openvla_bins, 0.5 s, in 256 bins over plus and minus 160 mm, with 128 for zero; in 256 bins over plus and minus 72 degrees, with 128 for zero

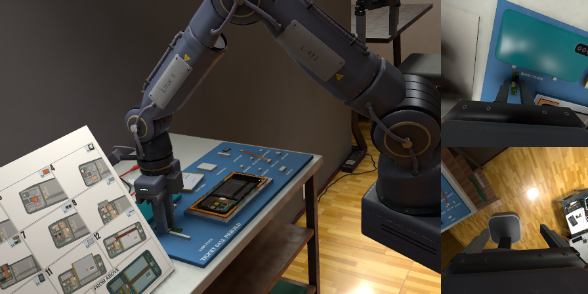R 403 -286 1313, 10 91 39, 82 -30 49, 110. L -110 153 1032, 10 92 39, 35 -40 85, 22. Base. Camera 557, -10 -91 -39

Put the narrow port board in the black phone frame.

128 128 128 128 128 128 255 129 130 129 128 128 128 44 128 128 128
